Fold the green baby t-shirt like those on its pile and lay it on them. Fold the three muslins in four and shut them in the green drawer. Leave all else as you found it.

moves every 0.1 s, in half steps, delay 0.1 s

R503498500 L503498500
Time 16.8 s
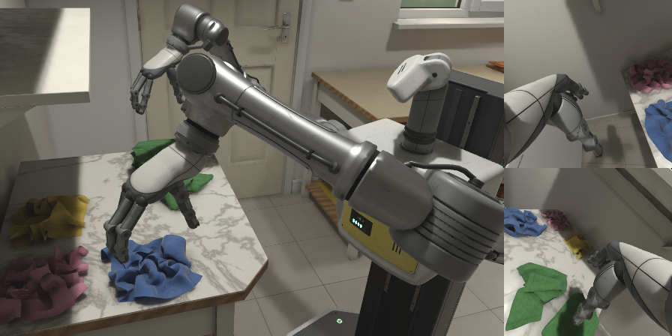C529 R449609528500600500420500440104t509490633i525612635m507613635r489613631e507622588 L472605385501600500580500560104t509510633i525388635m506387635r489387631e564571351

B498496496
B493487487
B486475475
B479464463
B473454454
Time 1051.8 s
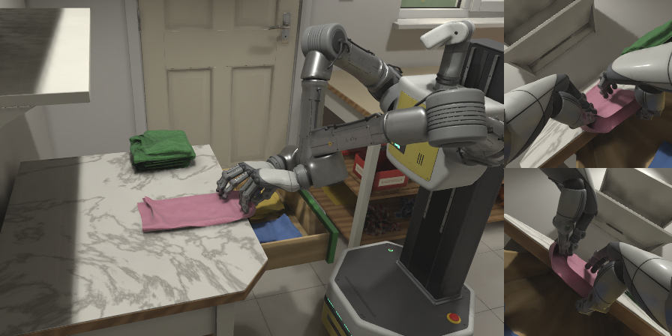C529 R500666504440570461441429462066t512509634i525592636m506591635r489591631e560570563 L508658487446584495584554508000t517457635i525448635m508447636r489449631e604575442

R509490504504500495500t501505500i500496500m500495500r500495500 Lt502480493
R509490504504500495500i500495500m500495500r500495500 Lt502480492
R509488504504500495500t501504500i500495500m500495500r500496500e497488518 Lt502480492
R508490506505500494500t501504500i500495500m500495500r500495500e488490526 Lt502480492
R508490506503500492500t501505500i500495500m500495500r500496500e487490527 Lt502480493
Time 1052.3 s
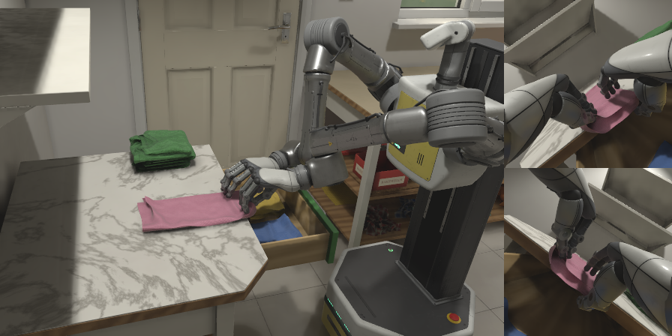C529 R502664505443574463439432459052t513516634i525585636m506583635r489583631e561566565 L508658487446584495584554508000t517457635i525448635m508447636r489449631e604575442

R506492505503500492500i500494500m500495500r500495500e489492524 Lt502480493
R506492505504500495500t501504500i500494500m500496500e489496521 Lt502480493
R505494504502500497500t501504500e491498516 Lt502480493
Rr500499500 Lt502480492
R503498502501500498500t500500501i500499500r500499500 Lt502480492
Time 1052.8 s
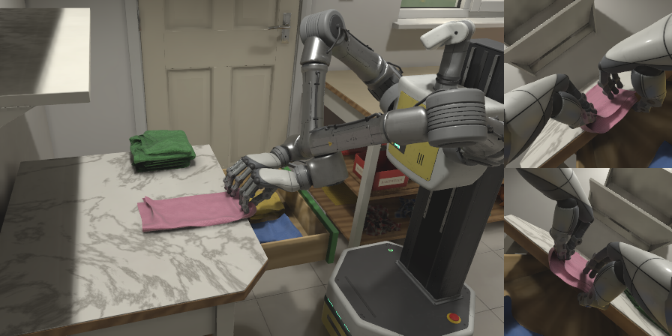C529 R503663506447577466435437458038t514522634i525577636m506577635r489577631e559563571 L508658487446584495584554508000t517457635i525448635m508447636r489449631e604575442

Rt500503500i500496499m500498500r500496500 Lt502480492
Rt500508499i500493499m500496500r500493500 Lt502480493
Rt501510498i499493499m500496499r500493500 Lt502480493
Rt500506499r500495500 Lt502480493
Rt499497501i500505501m500502500r500502500 Lt502480493
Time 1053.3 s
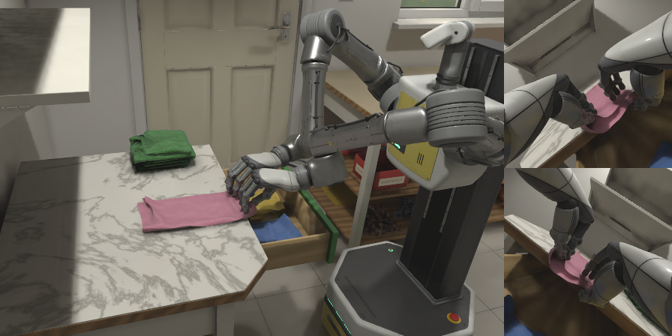C529 R504663506447578467435437457026t515530633i525570635m506573635r489571631e559563571 L508658487446584495584554508000t517457635i525448635m508447636r489449631e604575442

Rt499494501i501507501m500504501r500507500 Lt502480492
Lt502480492
Lt502480492
Ri500501500 Lt502480493
Rr500501500 Lt502480493
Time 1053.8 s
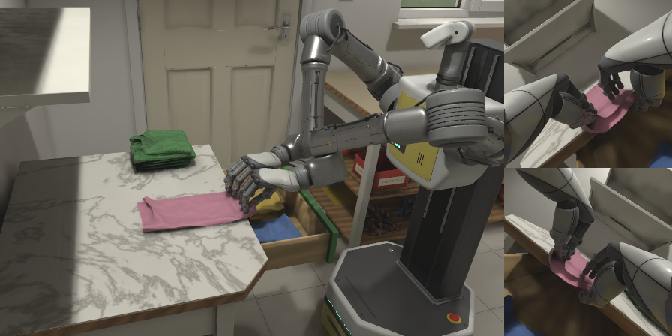C529 R504663506447578467435437457034t515526634i525576636m506576635r489576631e559563571 L508658487446584495584554508000t517457635i525448635m508447636r489449631e604575442

R499496502498500499500i500499500r500497500 Lt502480493
R494494501501500496500t500505499i500496499m500498499r500494500e488502516 Lt502480492
R494494501502500494500t500501500i500498500m500499500r500499500e485502523 Lt502480492
R498494503t500503501i500496500m500495500r500498500e485502523 Lt502480492
R500494503501500496500t500502501i500496501r500496500e486504522 Lt502480493
R500494503501500496500t501503500i500495500m500495500e486502522 Lt502480493
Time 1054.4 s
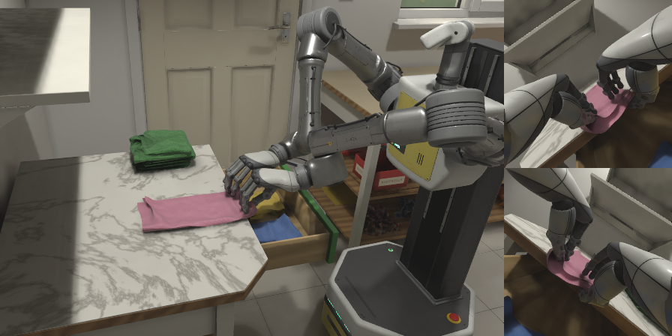C529 R503662506450580467433440457028t515528634i525572635m506573635r489573632e557563575 L508658487446584495584554508000t517457635i525448635m508447636r489449631e604575442

R500494503502500497500t501505500i500494500m500495500r500494500e489502517 Lt502480493
R502496504502500497500t501505500i500495500m500495500r500496500 Lt502480493
R502496504502500497500i500494500m500495500r500494500 Lt502480492
R503496502502500497500t501504500m500495500e491502511 Lt502480492
R503496502502500497500t501504500i500494500m500495500r500494500 Lt502480492
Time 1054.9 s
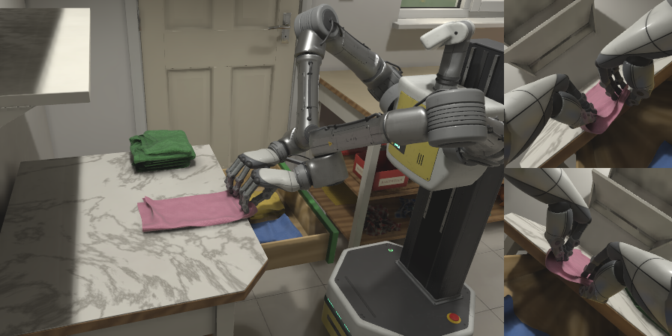C529 R503662506452582469431443456014t516534634i525564636m506565635r489564632e555562578 L508658487446584495584554508000t517457635i525448635m508447636r489449631e604575442

R504498505501500496500t501504500i500494500m500495500r500494500 Lt502480493
Rt501504500i500494500m500495500r500494500 Lt502480493
R503496502t501504500i500493499m500495500r500494500 Lt502480493
Rt501505500i500493499m500495500r500494500 Lt502480493
Rt501505500m500495500 Lt502480492
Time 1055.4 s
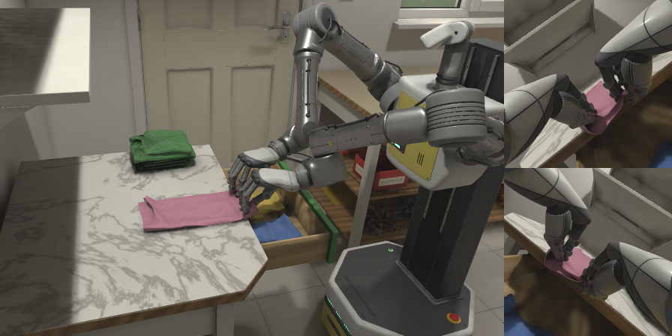C529 R503661506454584470429445455000t517540635i526555636m506558636r489554632e555561580 L508658487446584495584554508000t517457635i525448635m508447636r489449631e604575442

Rt501506500m500494500 Lt502480492
Rt501504499i499497499m500498499 Lt502480492
Rt501512497i498494498m500495498 Lt502480493
Rt502519493i497491496m500493496 Lt502480493
Rt503523492i496488495m499492496 Lt502480493
Rt503522492i496488495m499492496 Lt502480492
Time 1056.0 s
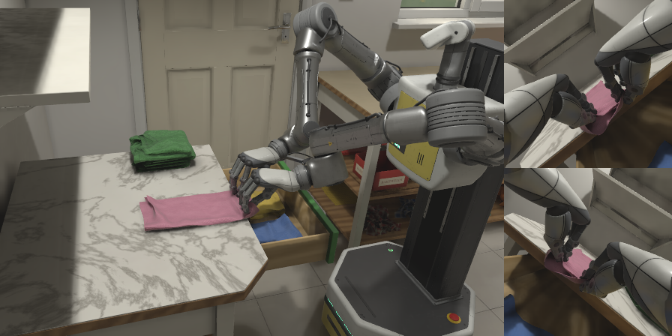C529 R503661506454584470430445455000t517541635i525554636m506556636r489552632e555561580 L508658487446584495584554508000t517457635i525448635m508447636r489449631e604575442

Rt502521492 Lt502480492
Rt502521492 Lt502480492
Rt502521492 Lt502480493
Rt502521492 Lt502480493
Rt502521492 Lt502480493
R500496503t502521492 L502494501t502480493
R500492503t502521492 L504492501t502480492
R502486504t502521492 L506488502t502480492
R503482502t502521493 L506486502t502480492
R503478502t502521492 L507482500t502480493
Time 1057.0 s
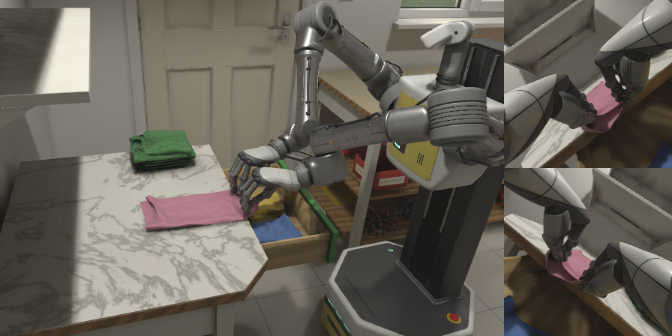C529 R503659506454584470429445455000t517541635i525554636m506554636r489552632e556560581 L509657487446584495584554508000t517457635i525448635m508447636r489449631e605574442

R503476502501500498500t502521492e503488512 L509480502498502499500t502480493
R503472502502500497500t502521492e501488521 L509476502500502497500t502480493
R505468504502500497500t502521492e499488527 L510472503t502480493
R506466505502500497500t502521492e504484521 L510470503500500497500t502480492
R506468505t502521492 L510472503500500497500t502480492
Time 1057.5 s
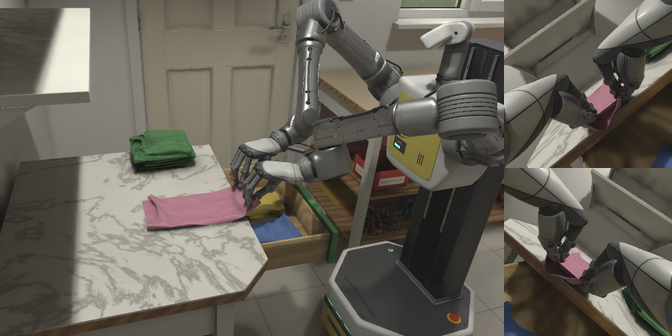C529 R504653507456585471428447454000t517542635i525554636m506554636r489552632e557555586 L511652487447585496584553507000t517457635i525448635m508447636r489449631e609569442

R506472505503500500500t502521492 L509476502500500497500t502480492
R505480504t502521492 L507482500500500497500t502480493
R503488502501500498500t502521492 L504488501t502480493
Rt502521492 Lt502480493
Rt502521492 Lt502480492
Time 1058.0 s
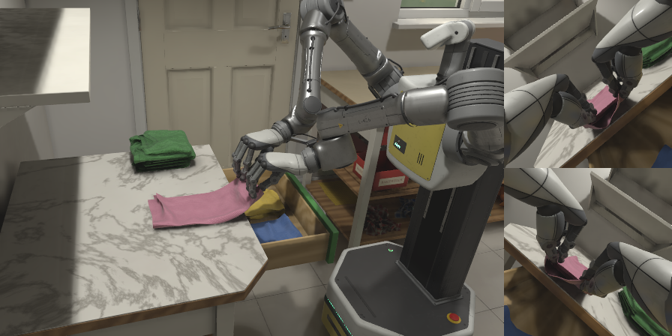C529 R505648507457586472428449453000t517542635i525554636m506554636r489552632e559552587 L512647487449586496585552507000t517457635i525448635m508447636r489449631e612566442

R502498504t502521492 Lt502480492
Rt502521492 Lt502480492
Rt502521492 Lt502480493
Rt502521492 Lt502480493
R500496503t502521492 L502498501t502480493
R500494503t502521492 L502494501t502480492
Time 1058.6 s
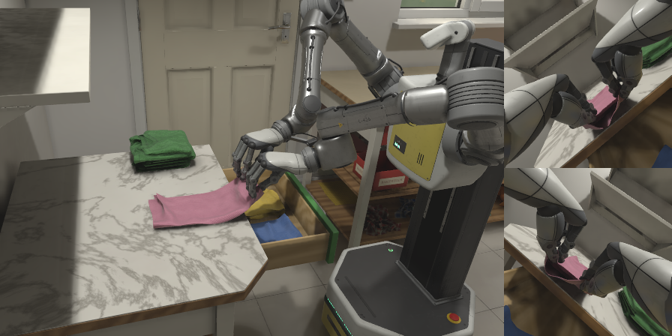C529 R505648507457586472428449453000t517542635i525554636m506554636r489552632e560552588 L512647487449586496585552507000t517457635i525448635m508447636r489449631e612566442

R500488503t502521492 L502488501t502480492
R503478502t502521492 L502478501t502480492e506484509
R503468502501498498500t502521492 L503470502500502497500t502480493
R503460502t502521492 L503462502t502480493
R502456501t502521492 L503458502t502480493
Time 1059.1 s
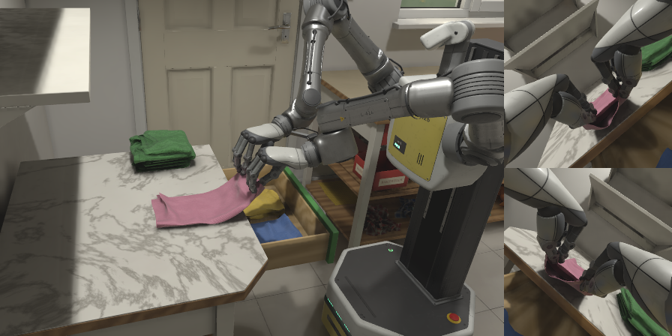C529 R506643507458586473428450452000t517542635i525554636m506554636r489552632e562549589 L512643487450586496586551506000t517457635i525448635m508447636r489449631e613562444

R502454501501500498500t502521492e511482519 L502456501500500497500t502480492
R502452501t502521492e505486526 L502454501t502480492
R503452502500498497500t502521492 L503454502500502497500t502480492
R503450500t502521492 L503452502500502497500t502480493
R503448500501498498500t502521492 L503450502t502480493
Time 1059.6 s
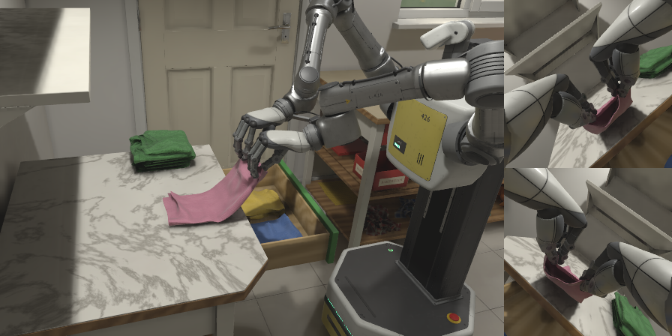C529 R506632507459587473427451452000t517542635i525554636m506554636r489552632e566544594 L513632487451587497587549506000t517457635i525448635m508447636r489449631e619555446

R504446501t502521492e519480515 L503448502500500497500t502480493
R503446502502500497500t502521492e507488523 L503446502500500497500t502480492
R502444501t502521492e500494530 L502444501500500497500t502480492
R502444501t502521492e496498532 L502444501500500497500t502480492e521478511
R504444501501500498500t502521492e492500534 L504442501t502480493e520488503
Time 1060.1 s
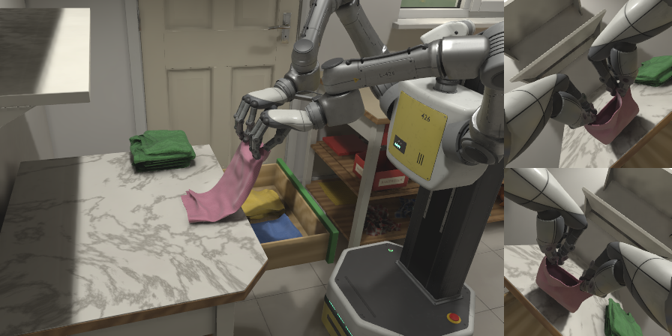C529 R506618506461588474427453451000t517542635i525554636m506554636r489552632e570539600 L513618487453588497588547506000t517457635i525448635m508447636r489449631e626547450

R504444501t502521492e491502531 L504444501t502480493e518492499
R504446501501500498500t502521492 L503444500501500498500t502480493e516498492
R504446501t502521492 L504446501500500497500t502480492e514504488
R507446500500498497500t502521492 L507446500t502480492
R510446503t502521492 L510446503t502480492
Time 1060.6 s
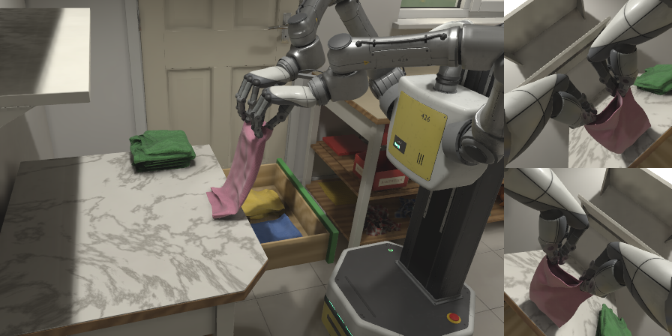C529 R507604506462589475426454450000t517542635i525554636m506554636r489552632e571537607 L514605487455589496589545506000t517457635i525448635m508447636r489449631e631545450

R512446504501500498500t502521492 L512444504501502498500t502480493
R514448505t502521492 L515450504t502480493
R516456505t502521492 L516458502t502480493
R516472505t502521492 L516472505t502480492
R520484507500500497500t502521492 L520482507498500499500t502480492
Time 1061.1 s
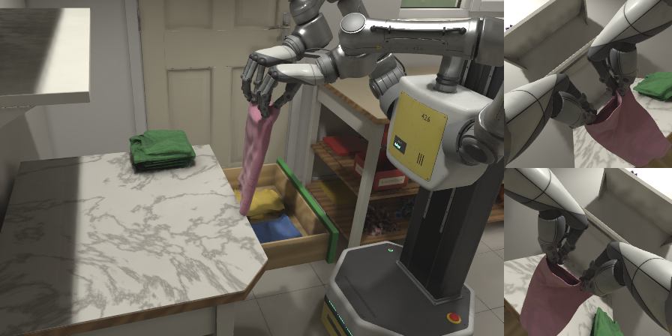C529 R511592507463590476426455450000t517542635i525554636m506554636r489552632e573535612 L517592487456590497589544505000t517457635i525448635m508447636r489449631e637544448

R524492508t502521492 L526492509t502480492
R531496509500500500500t502521492 L531498509t502480493e517492501
R537500511t502521492 L537500511t502480493
R540500513t502521492 L540498513t502480493
R540500513t502521492e509496512 L540500513t502480492e517508485
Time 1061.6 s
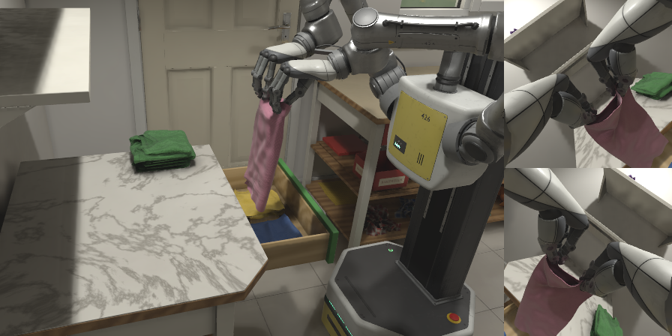C529 R519591509463590476425456450000t517542635i525554636m506554636r489552632e578532615 L525591489456590497590544505000t517457635i525448635m508447636r489449631e643542447

R539500512t502521492e499500514 L539500512t502480492e513514480
R533502513t502521492 L534502511t502480492e512510484
R531504512t502521492 L531504512t502480493
R529510512t502521492 L529510512t502480493
R527516511t502521492 L527516511t502480493
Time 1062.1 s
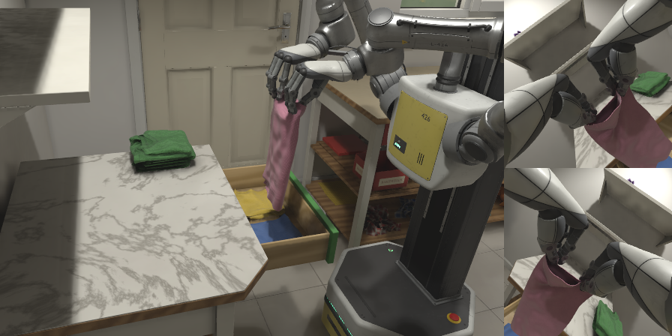C529 R526592511463590476425456450000t517542635i525554636m506554636r489552632e579531618 L533592492456590497590544505000t517457635i525448635m508447636r489449631e647544444

R526524509t502521492 L526524509t502480492
R523530510t502521492 L523530510t502480492
R523532510t502521492 L521532509t502480492
R520532510t502521492 L521532509t502480493
R518530509t502521492 L518530509t502480493
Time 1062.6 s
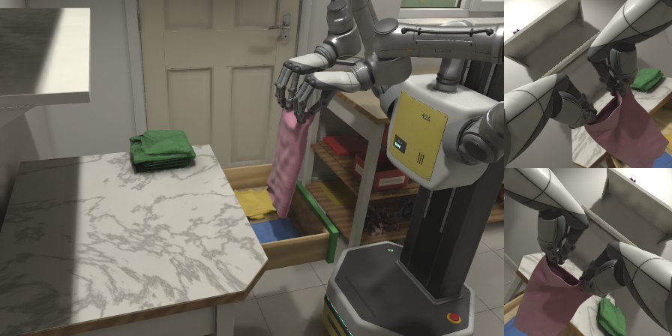C529 R532599513463590475425456450000t517542635i525554636m506554636r489552632e581530617 L539599493456590497590544505000t517457635i525448635m508447636r489449631e649544443

R515528507t502521492 L515528507t502480493
R514526505t502521492 L514526505t502480492e495498504
R514524505t502521492 L514524505t502480492e496498505
R512522507t502521492e501500488 L512522507t502480492
R512524507t502521492e500502487 L511524506t502480493
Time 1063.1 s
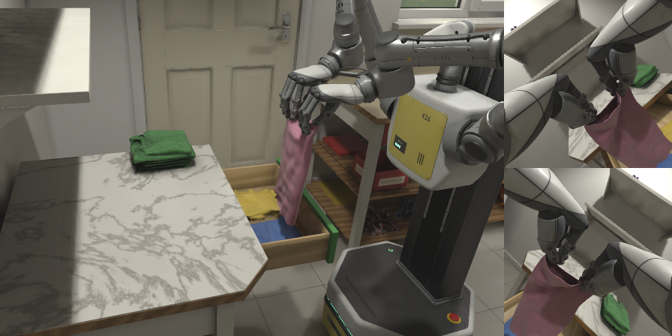C529 R536607514463590476425456450000t517542635i525554636m506554636r489552632e581530615 L542607495456590497590544505000t517457635i525448635m508447636r489449631e649545442

R511524506t502521492e497502488 L511524506t502480493
R509524504t502521492 L509522504t502480493
R506518505t502521492 L508520503t502480492
R505516504t502521492 L505516504t502480492
R503510502t502521492 L503510502t502480492
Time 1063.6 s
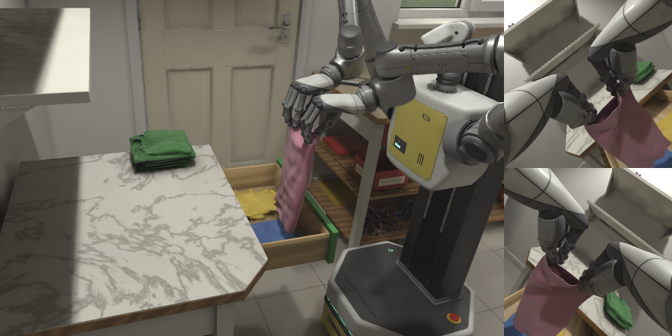C529 R538613515463590476425456450000t517542635i525554636m506554636r489552632e581530612 L544613495456590497590544505000t517457635i525448635m508447636r489449631e648545442

R503506502t502521492 L503506502t502480493
Rt502521492 Lt502480493
Rt502521492 Lt502480493
R500498503t502521492 Lt502480492
Rt502521492 Lt502480492
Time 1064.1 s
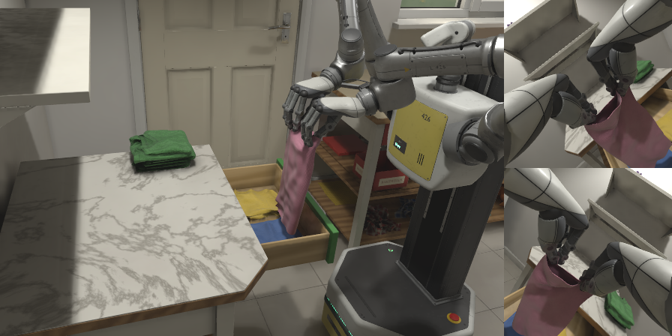C529 R538614515464590476425456450000t517542635i525554636m506554636r489552632e580531611 L545614495456590497590544505000t517457635i525448635m508447636r489449631e647546442

Rt502521492 Lt502480492
Rt502521492 Lt502480493
Rt502521492 Lt502480493
Rt502521492 Lt502480493
Rt502521492 Lt502480492
Rt502521492 Lt502480492
Rt502521492 Lt502480492
R505498504t502521492 L503498502t502480493
R508498503t502521492 L508498503t502480493
R515500504t502521492 L513500503501498498500t502480493
R519502505501500498500t502521492 L518502503t502480492
R522504504t502521492 L521504506t502480492
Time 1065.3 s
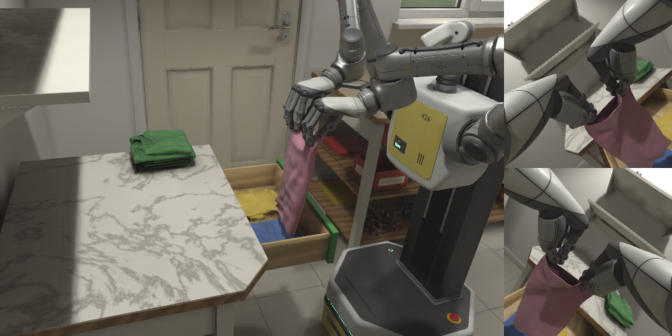C529 R539614515463590476425456450000t517542635i525554636m506554636r489552632e580530611 L546614496457590497590544506000t517457635i525448635m508447636r489449631e647546442

R521506506501500498500t502521492 L521506506500500497500t502480492
R521508506t502521492 L521508506t502480493
R518508506t502521492 L521508506t502480493
R518510506t502521492 L518510506t502480493
R518510506t502521492e504498491 L515510507t502480492
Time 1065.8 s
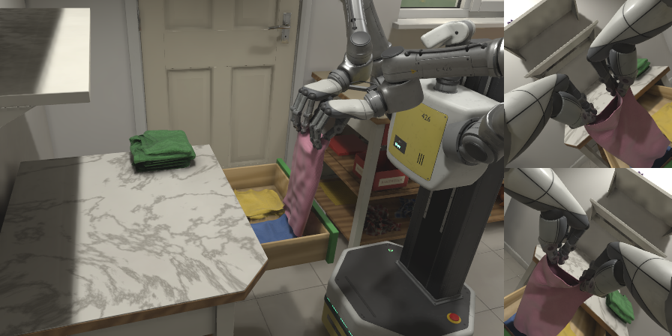C529 R544616516464590476425457450000t517542635i525554636m506554636r489552632e582530610 L551616496458591497590542506000t517457635i525448635m508447636r489449631e649546441

R514510505t502521492e503500490 L512512504t502480492
R505510504t502521492e496502492 L508510503t502480492
R497510500t502521492e490506493 L497508500t502480493
R488508499t502521492e489508491 L488508499t502480493
R481506495t502521492e486508492 L481506495500500503500t502480493e482500504
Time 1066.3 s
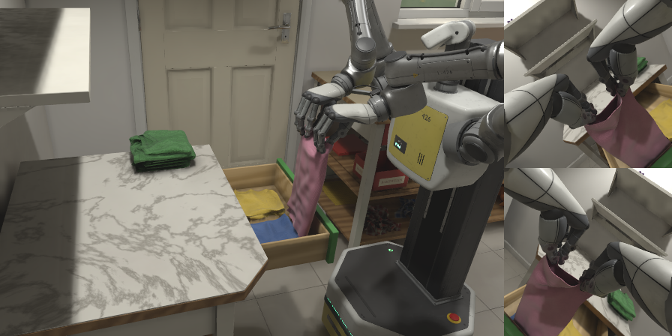C529 R546619516464590476425457450000t517542635i525554636m506554636r489552632e582530608 L553619497458591497590542506000t517457635i525448635m508447636r489449631e649547440

R476506495499500502500t502521492e483510492 L478506493t502480492
R476506495t502521492e482512491 L475506493t502480492
R476506495499500502500t502521492e482512491 L476508495499500502500t502480492
R476508495t502521492e482512491 L478508496t502480493
R479510494499500502500t502521492e481512488 L479510494t502480493
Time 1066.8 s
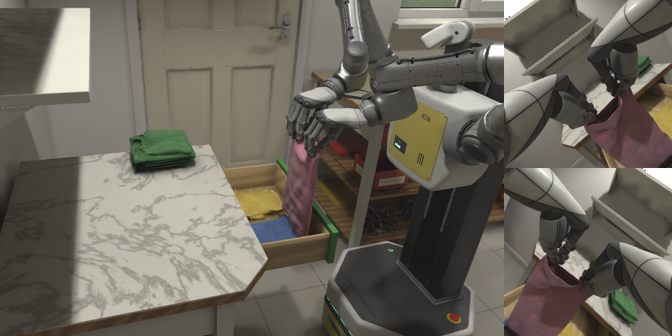C529 R540621514464590476425457450000t517542635i525554636m506554636r489552632e578532606 L547621495457590497590543506000t517457635i525448635m508447636r489449631e644547441

R481512495498500503500t502521492e481514488 L479510494500500503500t502480493
R479512494t502521492e481514488 L481512495t502480492
R479514494t502521492e481516488 L481514495t502480492
R479516494499500502500t502521492e479516489 L479514494499500502500t502480492
R481516495t502521492e477516487 L479516494t502480493
